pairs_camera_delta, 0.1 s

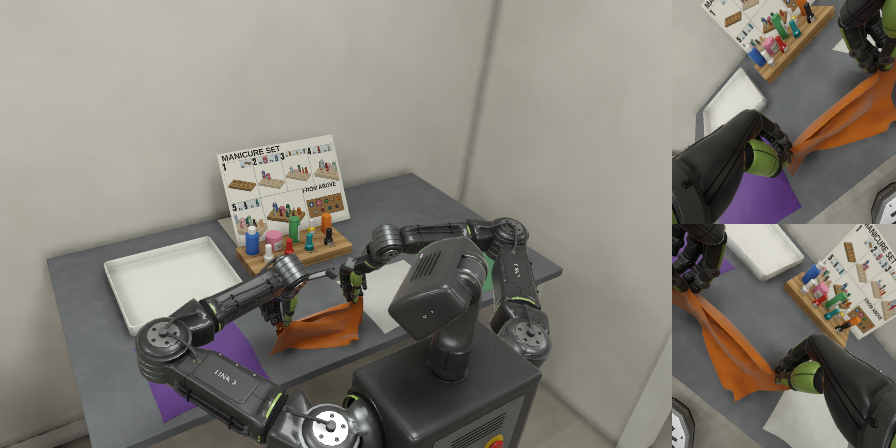R 45 189 1378, 4 90 44, -67 -30 68, 0, tips 15 44 125, 21 56 126, 3 54 126, -13 47 122, -28 49 109. L -120 232 1287, -2 90 44, 35 42 -84, 0, tips 17 -43 122, 21 -57 125, 4 -58 125, -12 -53 122, -28 -55 109. Base. Camera 967, 5 -86 -51

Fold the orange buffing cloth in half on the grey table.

R: position x=-10 y=+8 z=+24 rotation rx=-2.4 ry=+1.0 rz=-1.9 thumb thumb_x=+2 thumb_y=+24 thumb_z=-10 index index_x=-1 index_y=-15 index_z=-6 middle middle_x=+1 middle_y=-6 middle_z=-3 ring ring_x=+0 ring_y=+1 ring_z=+0 little little_x=+0 little_y=+0 little_z=+0 | L: position x=-11 y=+8 z=+24 rotation rx=-3.5 ry=+0.3 rz=-0.9 thumb thumb_x=+1 thumb_y=-13 thumb_z=-5 index index_x=-1 index_y=+10 index_z=-3 middle middle_x=+0 middle_y=+4 middle_z=-2 ring ring_x=+0 ring_y=+0 ring_z=+0 little little_x=+0 little_y=+0 little_z=+0 | base forward=+0 left=+0 turn_left=+0.0
